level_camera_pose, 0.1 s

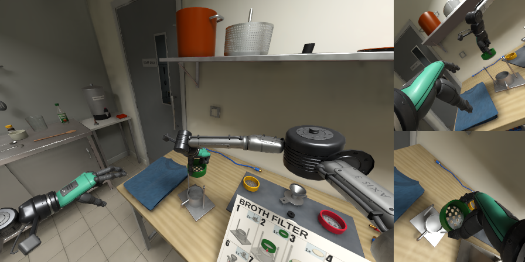R 1 427 463, 0 100 0, 58 0 82, 82, tips 15 0 124, 24 98 125, 6 97 125, -10 42 56, -22 42 51. L -301 399 323, 42 74 53, -45 68 -58, 96, tips 15 12 123, 24 -105 124, 6 -106 125, -10 -40 66, -21 -39 60. Base. Camera 684, 0 46 89, 100 0 0
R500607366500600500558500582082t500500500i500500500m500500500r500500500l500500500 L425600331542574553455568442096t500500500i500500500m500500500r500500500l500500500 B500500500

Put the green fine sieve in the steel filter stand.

R499611366499600500556500583068t501529499i499484501m500487500r500499501l501500500 Li499500500
